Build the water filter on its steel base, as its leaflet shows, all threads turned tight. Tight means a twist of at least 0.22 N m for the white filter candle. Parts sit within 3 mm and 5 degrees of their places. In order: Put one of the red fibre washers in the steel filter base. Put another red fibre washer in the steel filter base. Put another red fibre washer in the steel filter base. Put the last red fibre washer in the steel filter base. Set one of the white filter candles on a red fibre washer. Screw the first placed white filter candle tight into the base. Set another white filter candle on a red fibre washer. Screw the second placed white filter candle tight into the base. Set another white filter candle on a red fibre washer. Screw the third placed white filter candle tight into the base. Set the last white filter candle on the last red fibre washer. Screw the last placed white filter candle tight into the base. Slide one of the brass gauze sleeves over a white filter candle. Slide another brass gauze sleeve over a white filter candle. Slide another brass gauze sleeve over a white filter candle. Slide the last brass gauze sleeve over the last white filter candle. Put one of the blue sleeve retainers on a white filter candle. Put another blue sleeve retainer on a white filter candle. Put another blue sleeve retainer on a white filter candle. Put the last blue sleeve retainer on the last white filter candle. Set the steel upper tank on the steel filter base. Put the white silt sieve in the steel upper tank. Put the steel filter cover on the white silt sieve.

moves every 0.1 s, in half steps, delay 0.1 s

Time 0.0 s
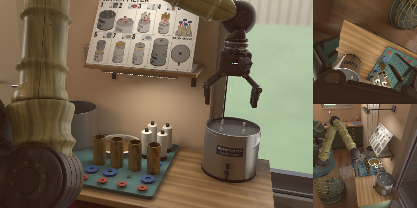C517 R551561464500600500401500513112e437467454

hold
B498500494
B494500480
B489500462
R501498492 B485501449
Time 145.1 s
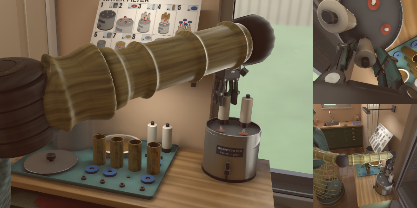C517 R567584557500600500419500441053e552516438

R498500499501402498500
R498500499501402498500e504510495
R498496499500400500500
R498498499500402500500
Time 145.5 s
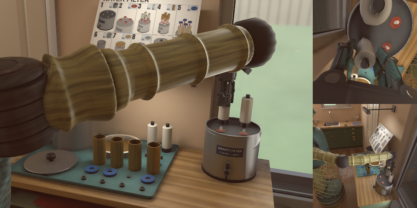C517 R567584557501600500491500400053e552517437

R497500501500402500500e502510501
R497500501500402500500
R498500499500402500500e503510499
R498498499500402500500
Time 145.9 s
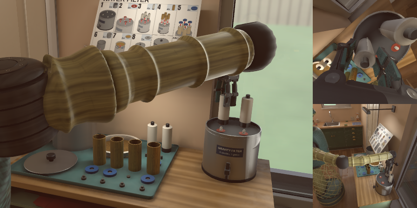C517 R567584557501600500562500421053e553519437

R498498499500412500500
R499496502500438500500e500506500
R497498501500464500486
R498500499500484500500
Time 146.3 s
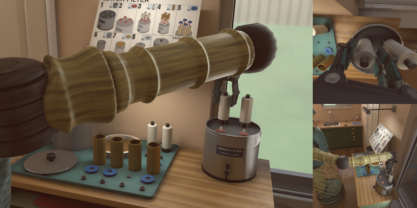C517 R567584557500600500591500458053e553520437

hold
hold
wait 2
R500500500500526500500
R500500500500556500500
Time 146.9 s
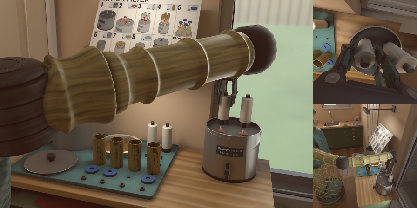C517 R567584557500600500589500455041e553520437

R500500500500578500500e500500500
R500500500500594500500
R500500500500600500500
R500500500500600500500e499496502
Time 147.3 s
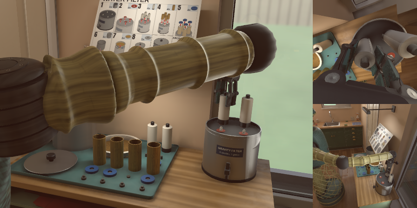C517 R567584557500600500550500413041e553518437

R498500499500602500500
R500500500500602500500e499494502
R500500500500602500500
R500500500500602500500e499496502
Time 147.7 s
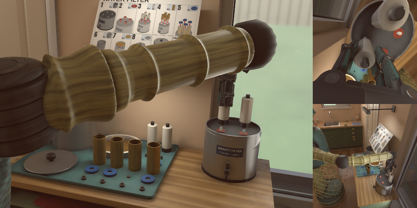C517 R567584557500600501475501403041e552517437

R500500500498602499500
R500498500498602499500
R500498500500602500500e498494504
R500498500500602500500
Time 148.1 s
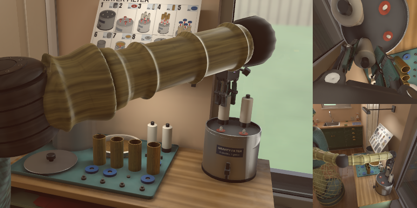C517 R567585557501600500414501449041e552515437

R500498500500602500500
R500498500500602500500e497492501
R499498502500602500500
R500498500500602500500e497490503
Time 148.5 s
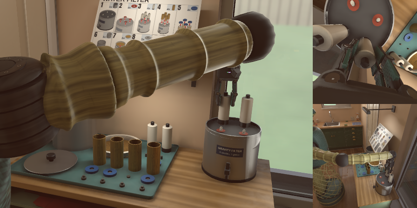C517 R567585557501600500406501534041e551513438

R500498500500602500500
R499498502500602500500e497492503
R499498502500602500500
R499498502500600500500e496492505
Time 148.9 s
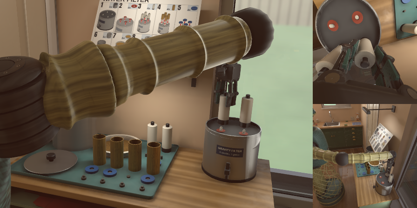C517 R567585557500600500449500586041e550511438

R499498502500602500500
R500498500500602500500
R500498500500596500500e497490503
R500498500500586500500
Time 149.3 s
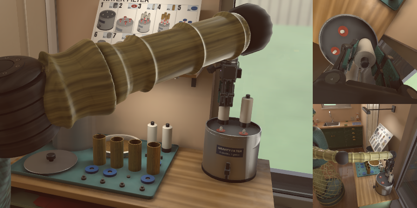C517 R567585557500600500531500595041e549508439

R499498502500574500500
R499498502500560500500e497494503
R499498502500536500500
hold
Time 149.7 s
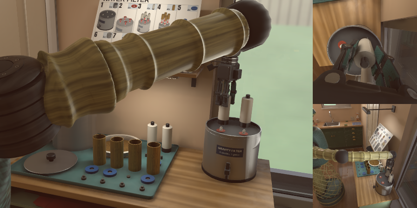C517 R567585557500600500567500574042e549507439

hold
R497498501500502500511
hold
hold
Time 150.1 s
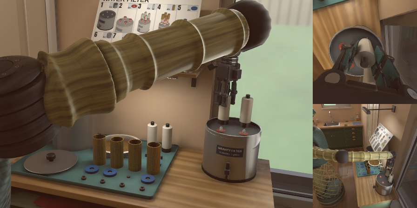C517 R567585557500600500569500572052e549507439

hold
R498496499
R500482500
R499466497
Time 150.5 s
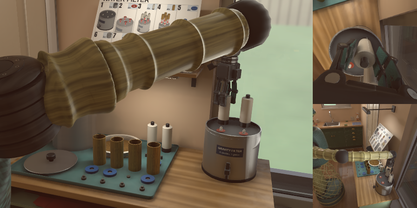C517 R567583557500600500570500572053e548506439

R496446489505500504500
R493432477509500509500e526478452
R490432449519504517500
R484446429527506528500
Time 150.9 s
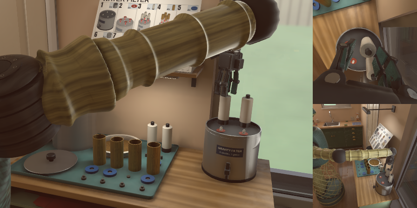C517 R565570552493599508571499571053e554501427

R466472425532508532500
R440498438535510534500e564540362
R418526458540510538500e556564376
R407540473544510539504e545574386
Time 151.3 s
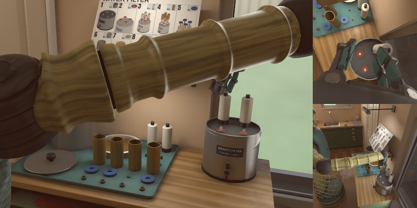C517 R554569538471589535575499566053e568508398

R403548482544510539500e534580406
R406552490543508537500
R409560498537504530500
R412564506530500525504
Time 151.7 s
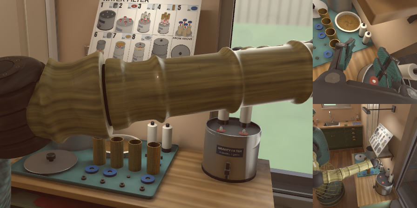C517 R531583536453563562579499561060e573523383

R418572520519496515500
R433576536508494506500e494544552
R455576556498490499500
R478574573492488494500
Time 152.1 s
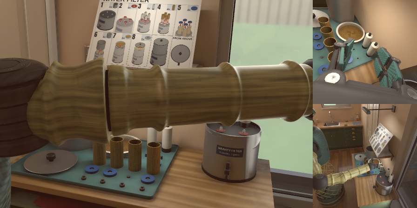C517 R520597544447558562576500565061e572532393

R497570584491488491500e471528608
R509564587491490491500
R508560585493492492500
R501556580494494493500e460534589
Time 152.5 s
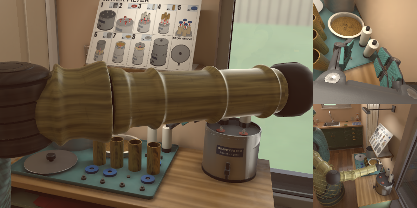C517 R520611562446565554570500571061e565538417

R493546558496498494500
R491532533
R494514513
R498502504
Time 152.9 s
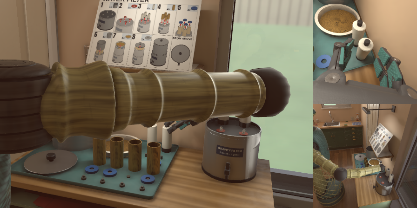C517 R519618571447567552570500572061e560543427

hold
hold
R490510507
R481522513500498500500
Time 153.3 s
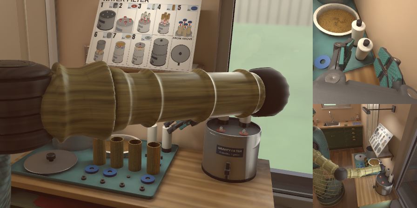C517 R518620572447567552569500572061e559543428

R471534524
R467540529
R471534526
R478524519501502498492
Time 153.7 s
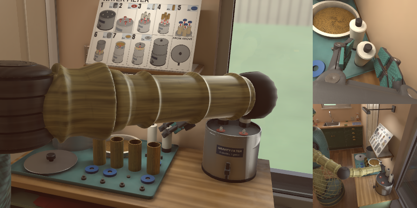C517 R512627578446567551569500573061e555547435

R489514510e492514514
R494504504500500500500
R497500501
hold
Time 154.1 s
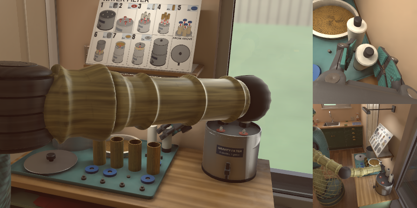C517 R511629579446567551569500572053e553549436

R498498499500500500477
hold
hold
hold
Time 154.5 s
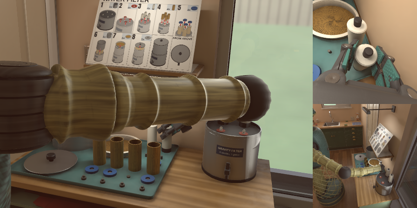C517 R511629579446567551569500572042e554549436

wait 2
R500484500
R501466498
R505448489
R512442474500496500500
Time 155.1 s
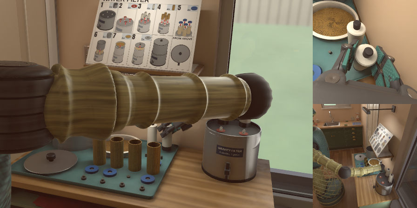C517 R511624579446567551569500572042e555545435

R526442448500492500500e533474447
R539448423500490500500e543478425
R549454410500490500500e544480412
R549460406499490502500e540484411
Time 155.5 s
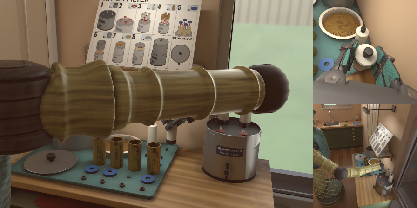C517 R519612563444567549565499576042e563539420

R548462410499488502500e535486413
R545460411500488500500e531488417
R546448413500488500500e528484418
R543436419500488500500e521480424
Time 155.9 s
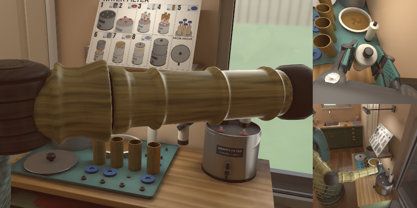C517 R528604546441567545560499580042e570535400

R538424430497490501500e516478430
R533416442
R539410456500496500500
R550410468500496500500
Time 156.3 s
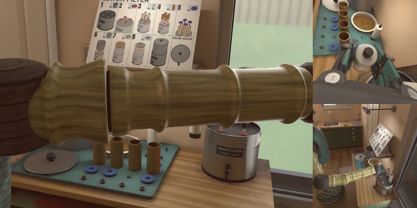C517 R538585530438567541555499583042e573529387

R570426481
R588444494500496500500e499492502
R601466504e497502516
R607482511500498500500e495502535
